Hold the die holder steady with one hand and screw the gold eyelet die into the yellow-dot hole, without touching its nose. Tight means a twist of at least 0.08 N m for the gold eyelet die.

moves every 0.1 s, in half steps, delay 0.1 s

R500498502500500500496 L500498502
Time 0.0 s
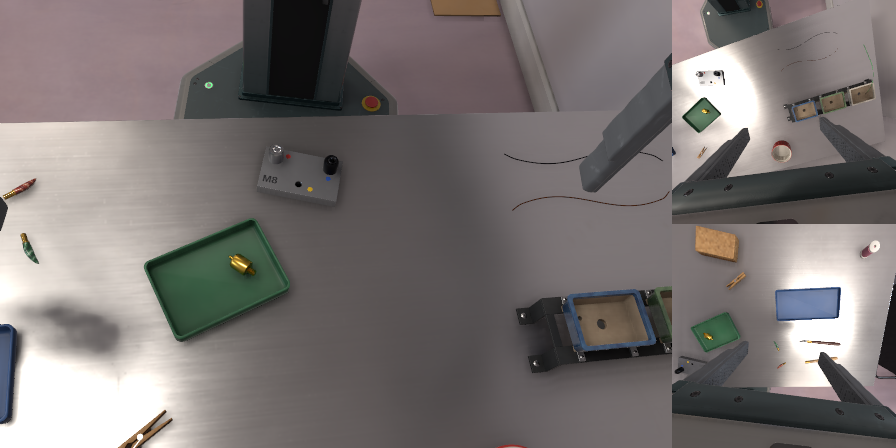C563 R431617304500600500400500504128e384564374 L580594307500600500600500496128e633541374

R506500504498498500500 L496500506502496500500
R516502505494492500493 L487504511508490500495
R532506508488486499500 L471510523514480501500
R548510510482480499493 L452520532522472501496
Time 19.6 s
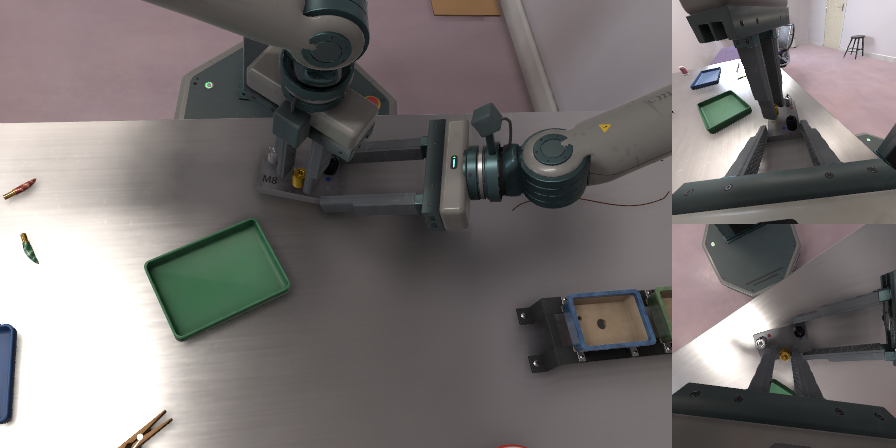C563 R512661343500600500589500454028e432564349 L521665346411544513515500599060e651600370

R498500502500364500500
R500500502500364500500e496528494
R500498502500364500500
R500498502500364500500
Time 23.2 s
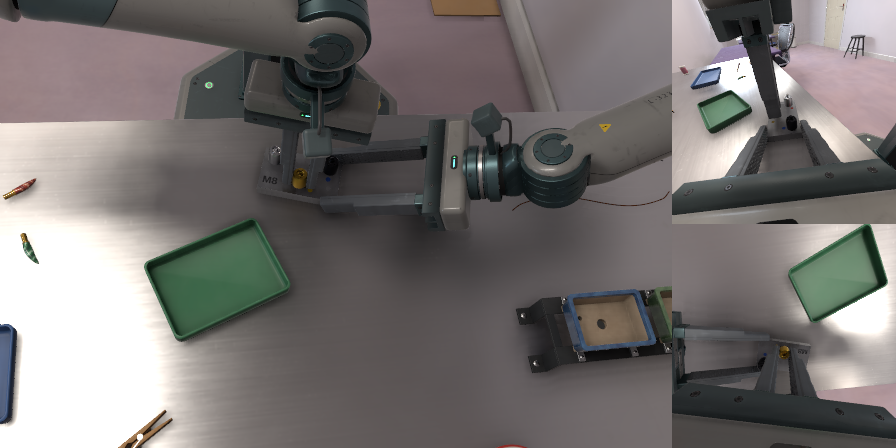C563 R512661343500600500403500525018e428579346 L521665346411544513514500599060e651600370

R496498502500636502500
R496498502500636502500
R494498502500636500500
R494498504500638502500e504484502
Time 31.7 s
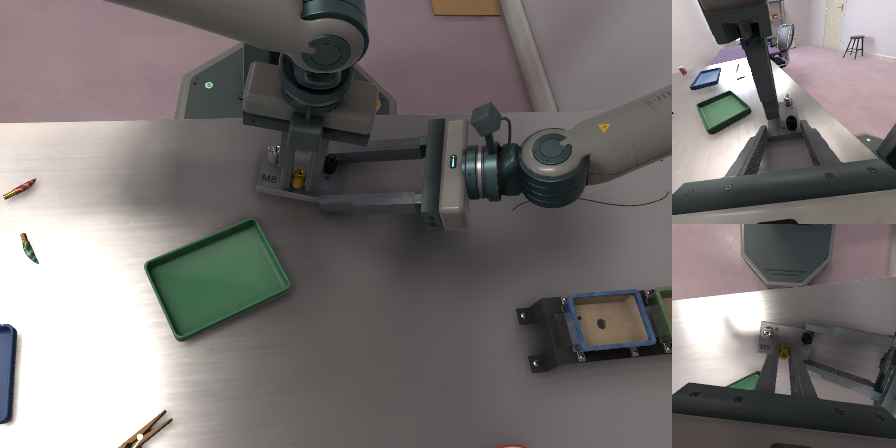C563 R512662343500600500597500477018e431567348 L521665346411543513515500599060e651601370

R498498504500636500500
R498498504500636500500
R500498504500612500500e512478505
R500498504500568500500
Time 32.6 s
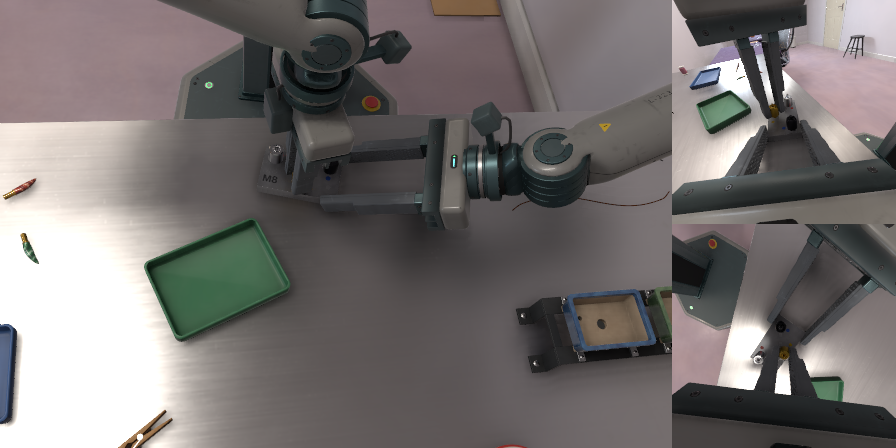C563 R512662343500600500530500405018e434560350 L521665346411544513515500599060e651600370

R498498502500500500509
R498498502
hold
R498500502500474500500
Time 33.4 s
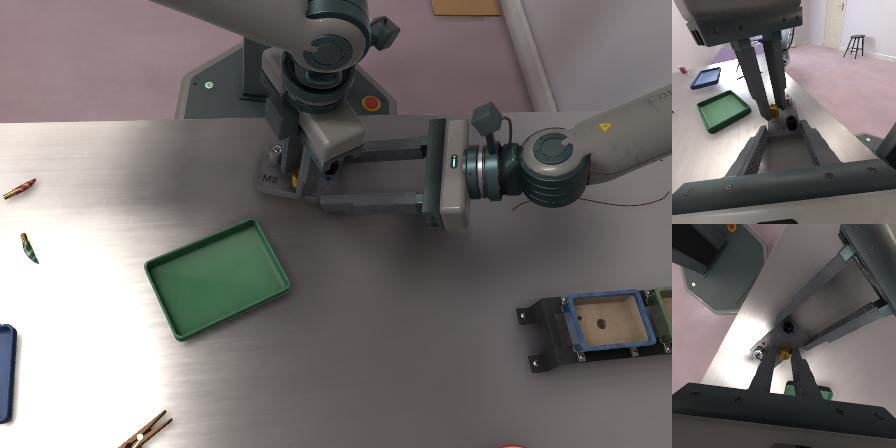C563 R512662343500600500552500415027e433563349 L521665346411544513515500599060e651600370

R498498502500362500500
R498498502500362500500
R498500502500364500500e490522496
R498500500500364500500
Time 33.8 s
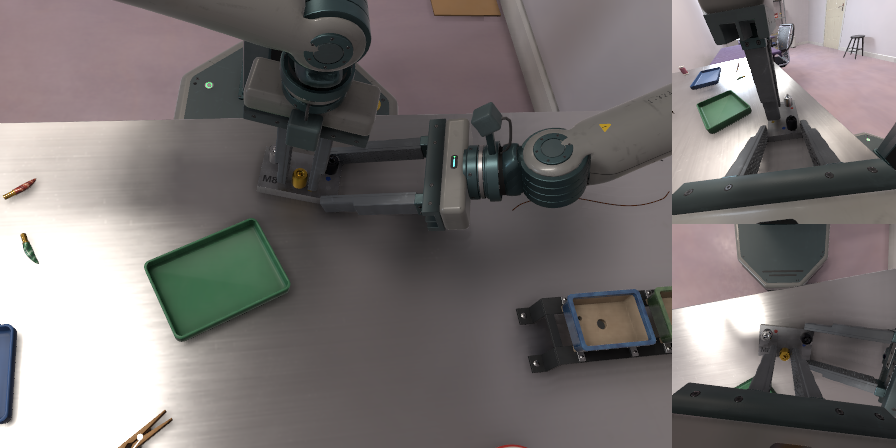C563 R512662343500600500600500491027e431567348 L521665346411544513515500599060e651600370

R498500502502364500500
R500498502502364500500
R500498502500364500500e494522496
R498498502500362500500
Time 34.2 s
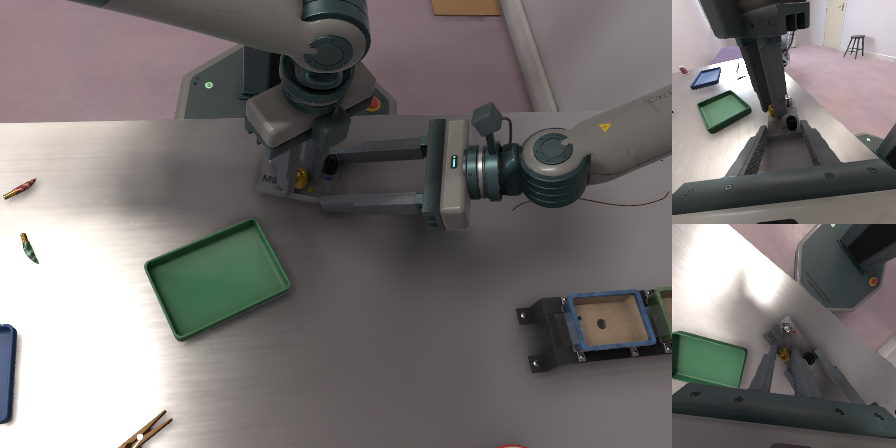C563 R512662343500600500581500559027e430571347 L521665346411544513515500599060e651600370

R498498502500362500500
R498498502500362500500e492518498
R498498502500364500500
R498498502502364500500
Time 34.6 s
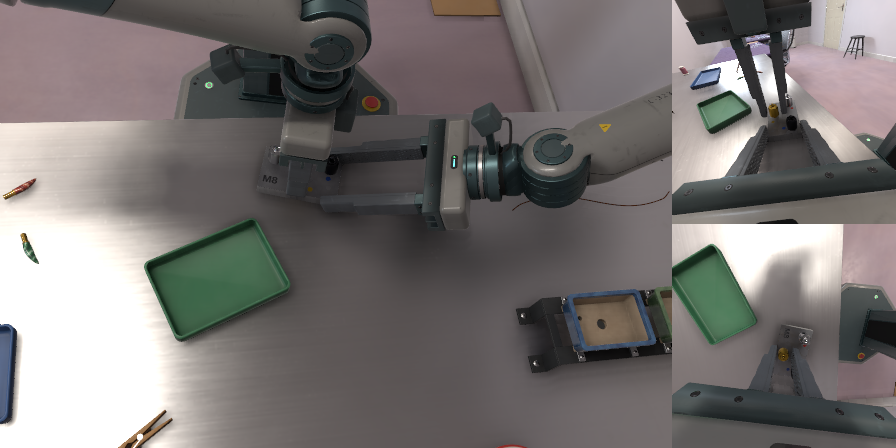C563 R512662343499600500510500600027e429574347 L521665346411544513515500599060e651600370

R498500502502364500500
R498500500500364500500e496514498
R500498502500364500500
R500498502500362500500
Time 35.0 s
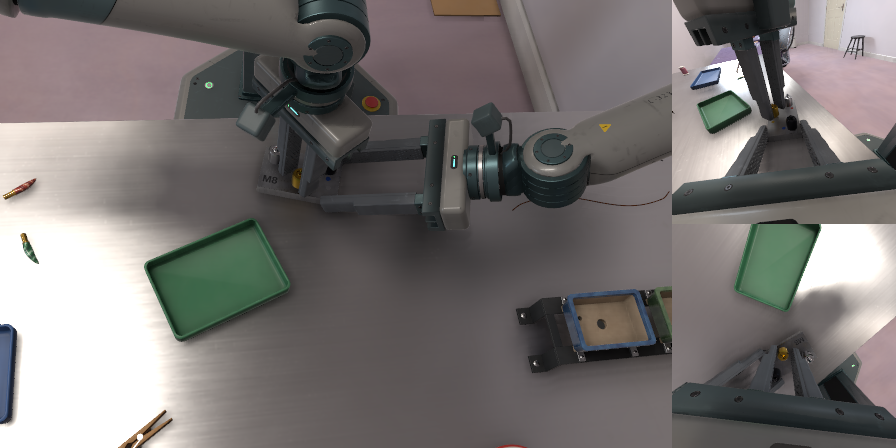C563 R512662343500600500426500567027e429578347 L521665346411544513515500599060e651600370

R500498502500362500500
R498500502500362500500
R498498502500364500500e500514498
R498500504500364500500
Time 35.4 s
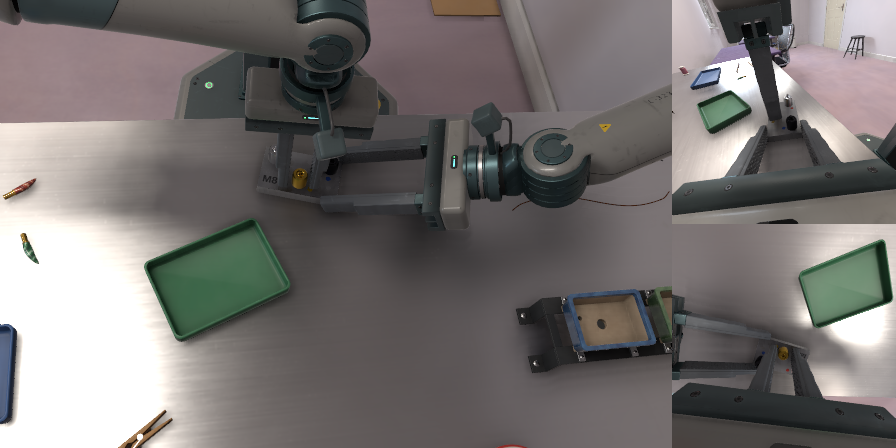C563 R512662343500600500401500490027e428580346 L521665346411544513515500599060e651600370

R498498502500364500500
R498498502500388500500
R498498500500432500500
hold
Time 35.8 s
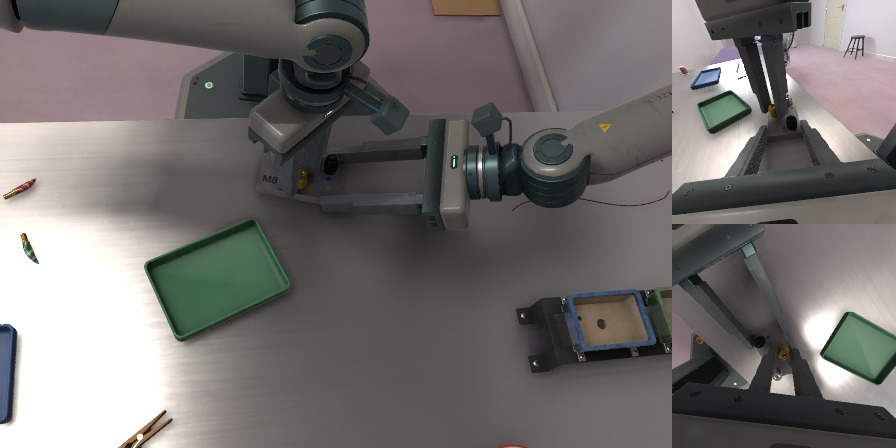C563 R512662343500600500438500421027e428582346 L521665346411544513515500599060e651600370

hold
R498498502500500500473
hold
hold
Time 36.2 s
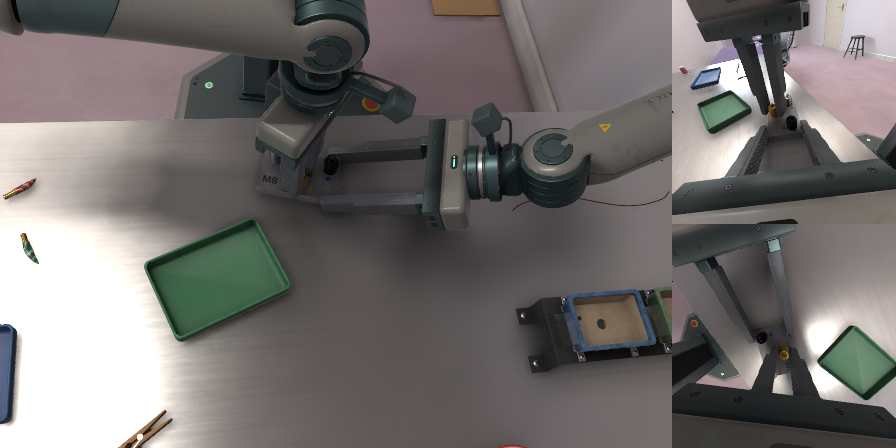C563 R512662343500600500448500414018e428583346 L521665346411544513514500599060e651600370

hold
R498498502500526500500e506494500
R498498502500570500500
R498498502500610500500
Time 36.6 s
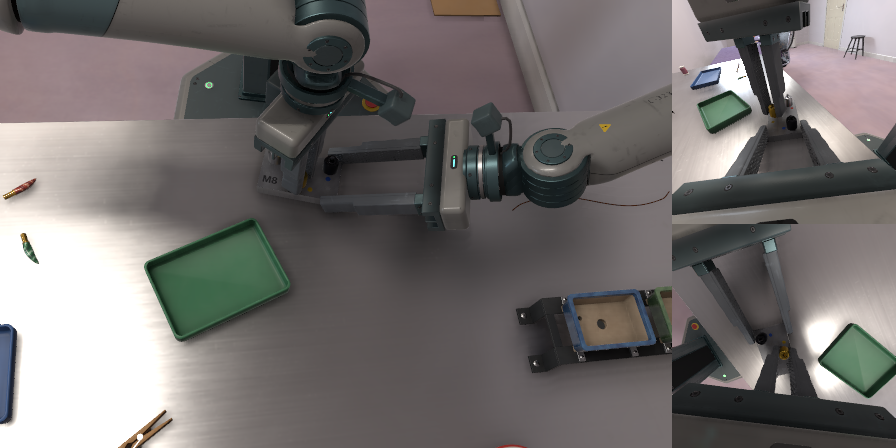C563 R512662343500600500442500419018e428583346 L521665346411544513515500599060e651600370

R498498502500630500500e506490500
R498498502500634500500
R498498502500636500500
R498498502500636500500e504486502
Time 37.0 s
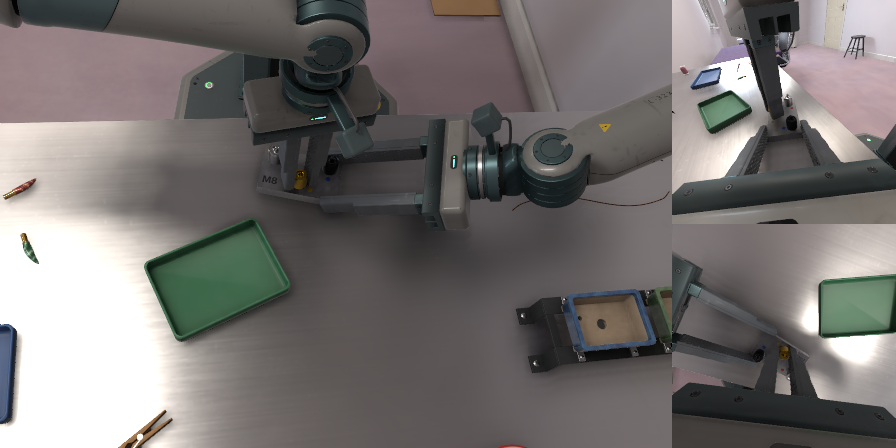C563 R512662343500600500402500482018e428580346 L521665346411544513514500599060e651600370

R496498502500638502500
R496498502500638502500
R496498502500638502500
R496498502500636502500e504488500
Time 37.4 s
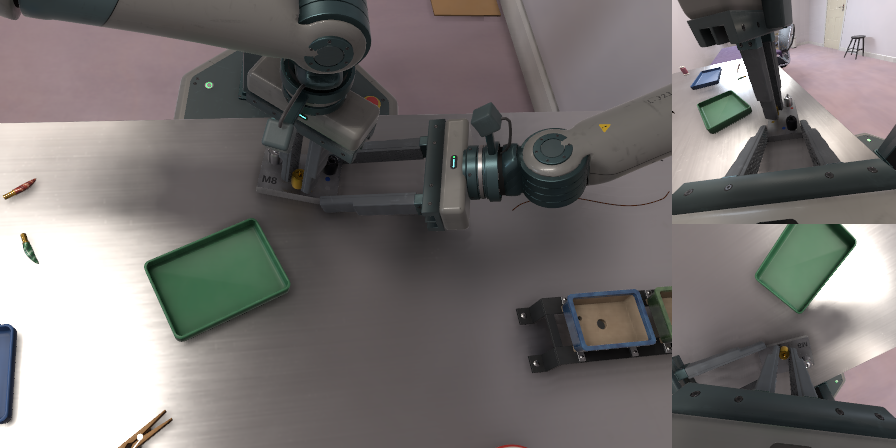C563 R512662343500600500421500561018e429578346 L521665346411544513514500599060e651601370

R496498502500636502500
R496498502500636502500e504482502
R494498504500638502500
R494498504500638502500
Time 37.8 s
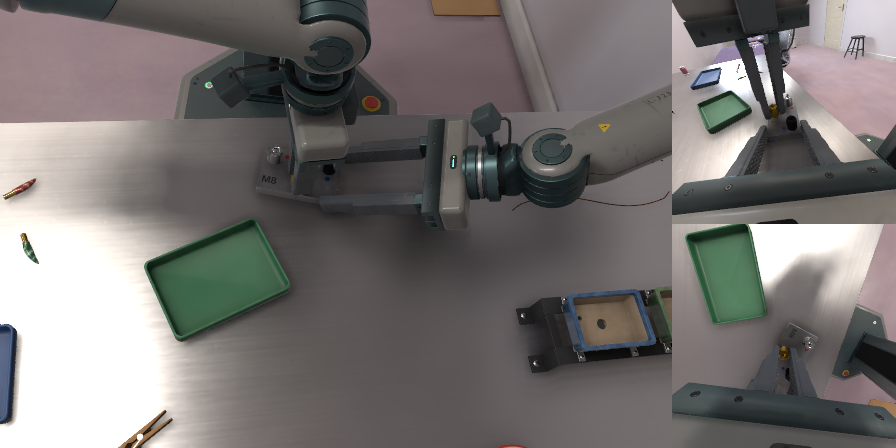C563 R512662343500600500492500600018e429576347 L521665346411543513514500599060e651600370

R494498504500638502500e506482502
R496498504500636502500
R496498504500636502500
R496498504500636500500e510482502
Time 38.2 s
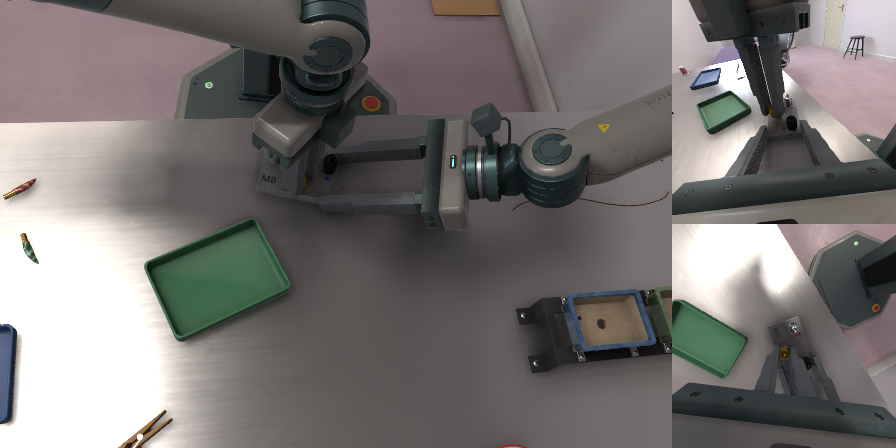C563 R512662343500600500569500573018e430572347 L521665346411543513515500599060e651601370

R496498504500636500500
R496498506500636500500
R498498506500638500500e510478504
R498498506500638500500
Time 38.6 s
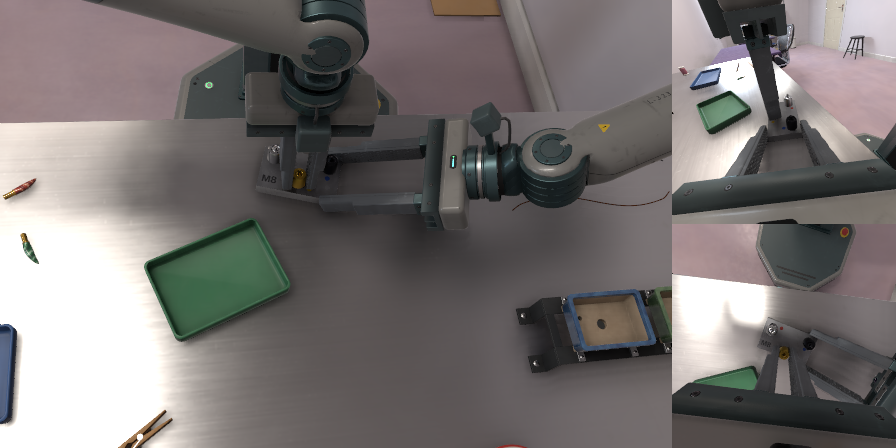C563 R512662343500600500600500498018e431569348 L521665346411543513515500599060e651600370

R498498506500636500500
R498498506500636500500e512476505
R498498504500636500500
R500498504500612500500
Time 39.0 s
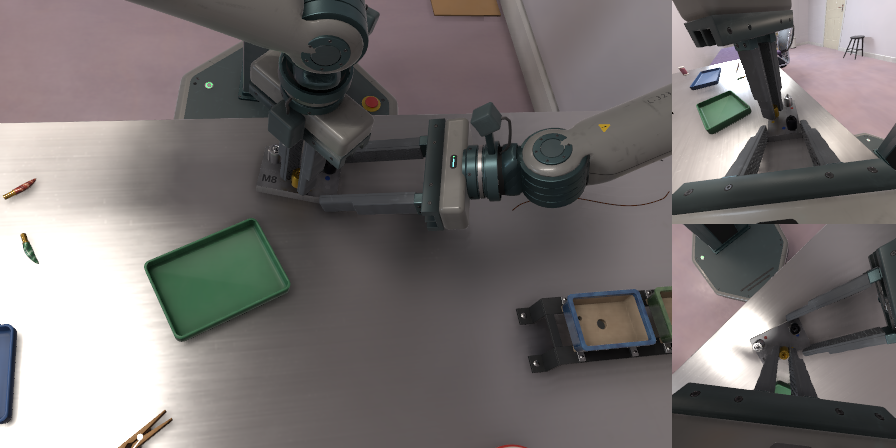C563 R512662343500600500566500425018e432564349 L521665346411543513515500599060e651601370

R500498504500568500500
hold
hold
hold
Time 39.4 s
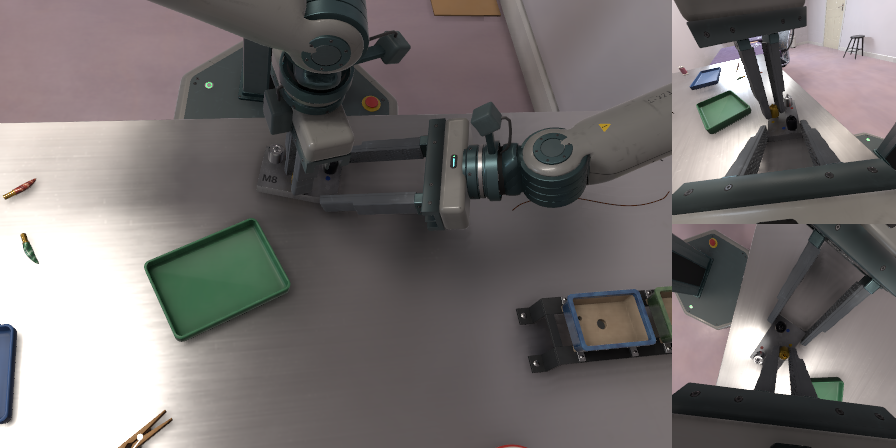C563 R512662343500600500531500405018e434562349 L521665346411544513515500599060e651600370

hold
R500498502500500500510
R498498502500500500509
hold
R498498502
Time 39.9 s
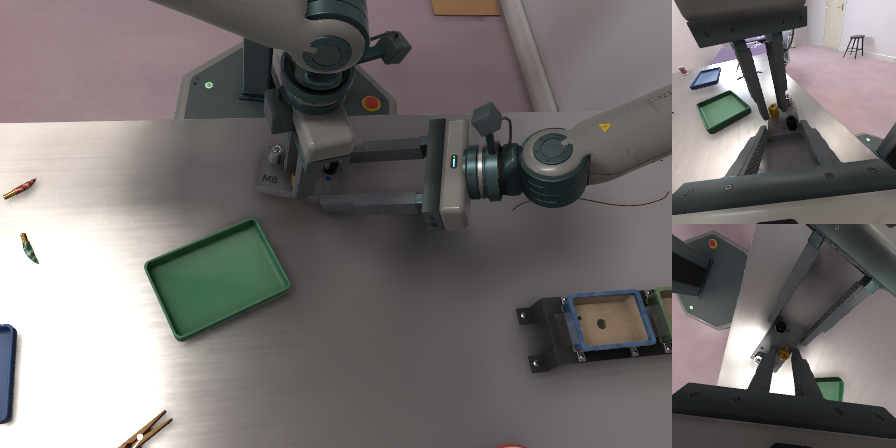C563 R512662343500600500530500405027e434562349 L521665346411544513515500599060e651600370

R498498502500474500500
R500498502500430500500
R498498502500390500500e492522496
R498500502500370500500
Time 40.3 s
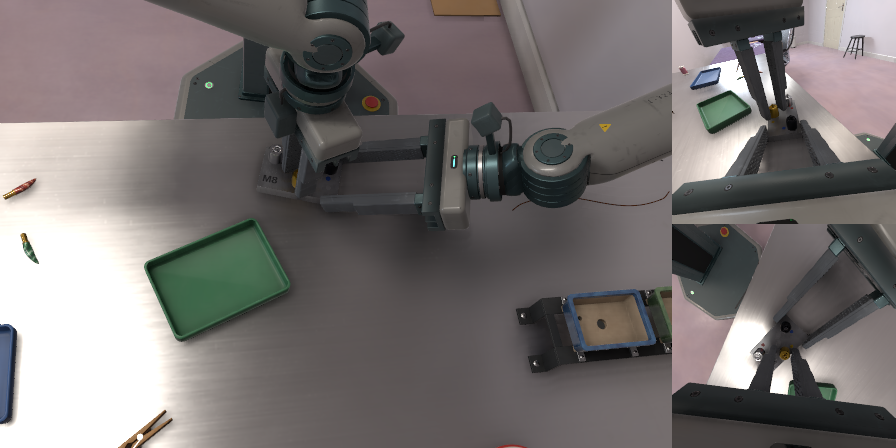C563 R512662343500600500552500415027e433562349 L521665346411544513515500599060e651600370

R498500502500364500500
R498498502500362500500
R498498502502362500500e492526494
R498498502500364500500
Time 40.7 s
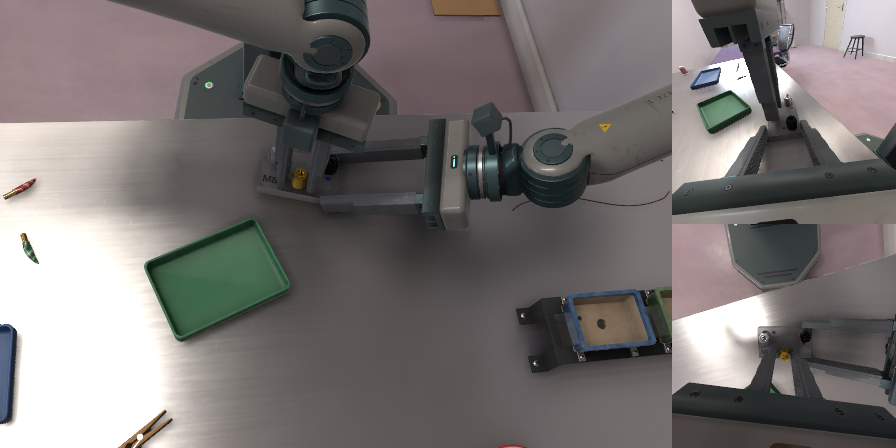C563 R512662343500600500598500481027e432567348 L521665346411544513515500599060e651600370

R500500502500364500500
R500500502500364500500
R500498502500362500500e494520496
R498498502500364500500
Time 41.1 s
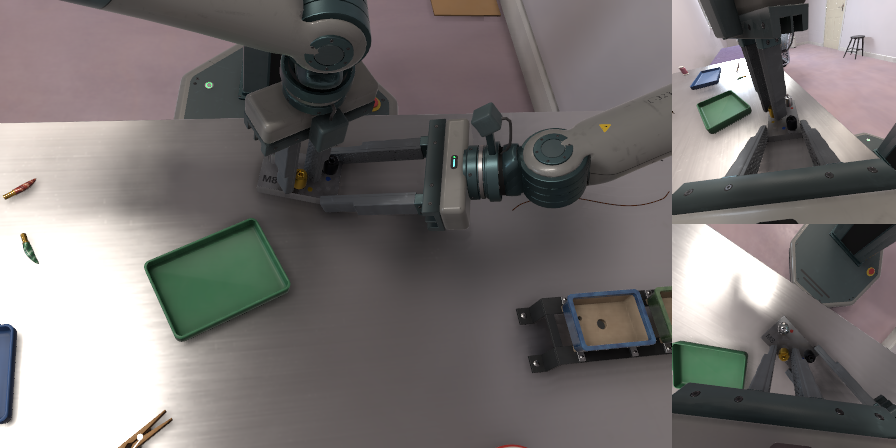C563 R512662343499600500580501560027e431571347 L521665346411544513515500599060e651600370

R498498502500364500500
R498498502502364500500
R498498502502362500500e496518498
R498498502502362500500
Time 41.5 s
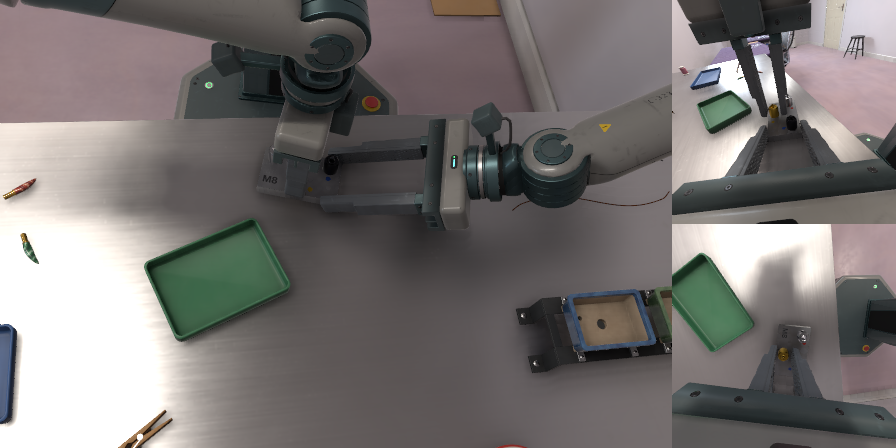C563 R512662343499600500520500598027e430574347 L521665346411544513515500599060e651600370

R498500502500364500500
R498500502500364500500e496514498
R498498502500364500500
R500498502500362500500
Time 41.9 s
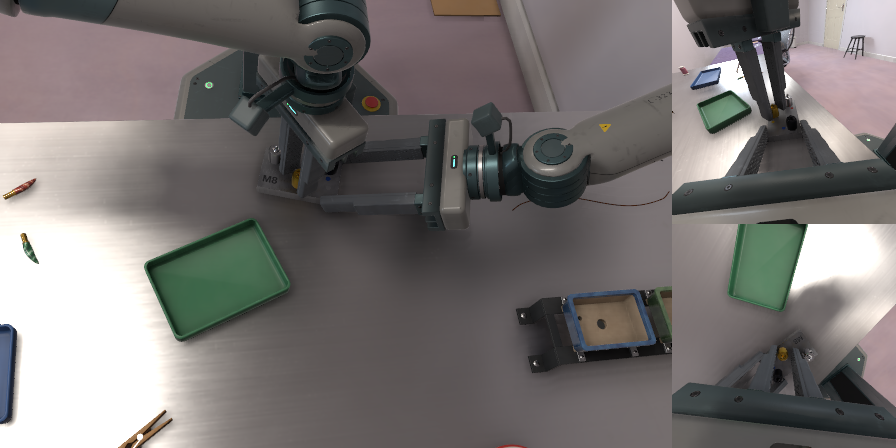C563 R512662343500600500433500574027e429577347 L521665346411544513515500599060e651600370

R500498502500362500500
R498500502502364500500
R498498502502364500500e498514498
R498498502500364500500
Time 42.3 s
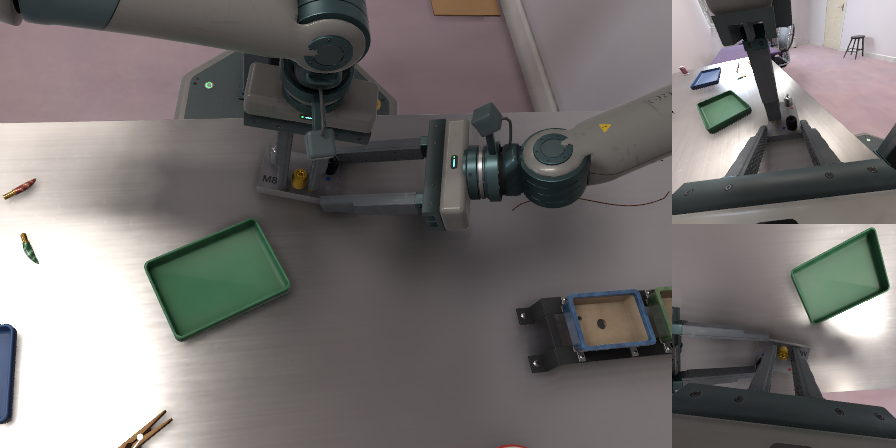C563 R512662343500600500400500500027e428580346 L521665346411544513515500599060e651600370

R498498502500362500500
R498500502500362500500e502514498
R498498502500388500500
R500498502500432500500
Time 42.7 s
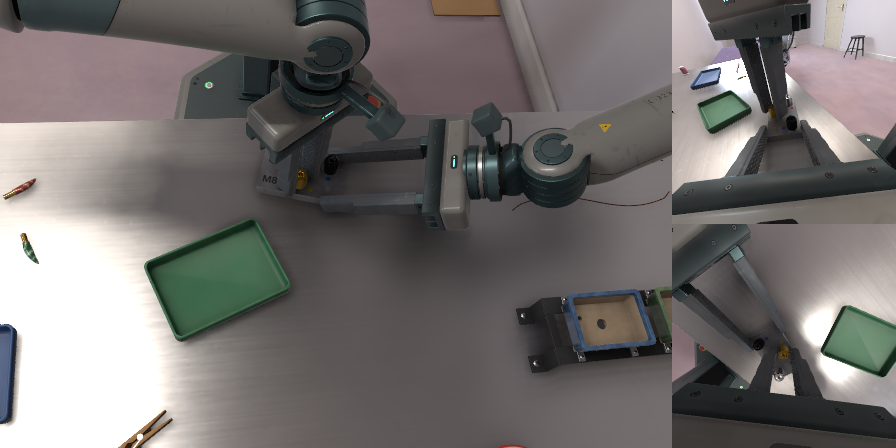C563 R512662343500600500433500426027e428582346 L521665346411544513515500599060e651600370

hold
hold
R498498500500500500473
hold
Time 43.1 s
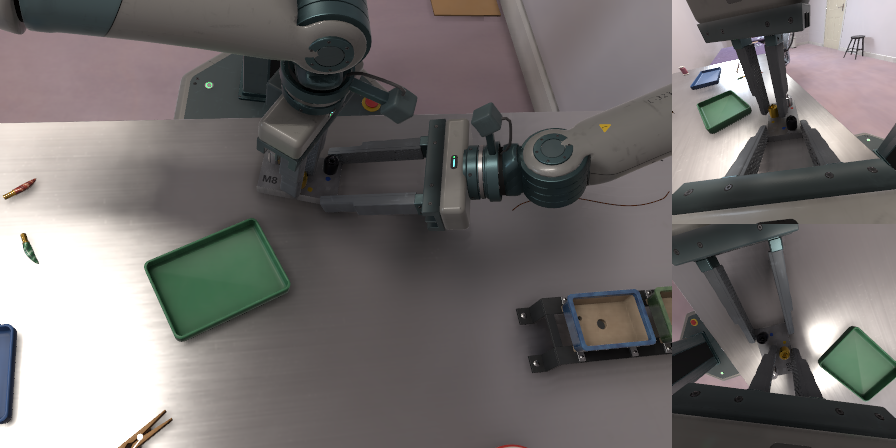C563 R512662343500600500449500414027e428582346 L521665346411544513515500599060e651600370

R498498502
hold
R498498502498526500500
R498498502498570500500
R498498502498610500500e504492500
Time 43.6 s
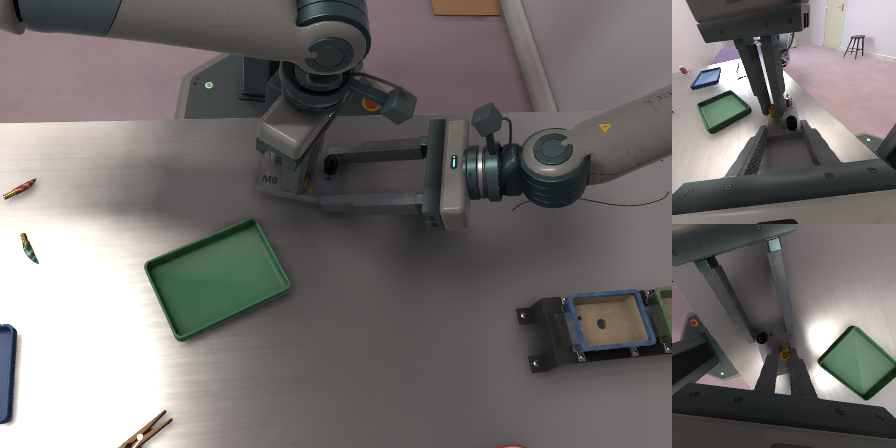C563 R512662343500600500446500416018e428582346 L521665346411544513515500599060e651600370

R498498502498630500500
R498498502498636500500e500484502
R498498502498636500500
R498498502500636500500
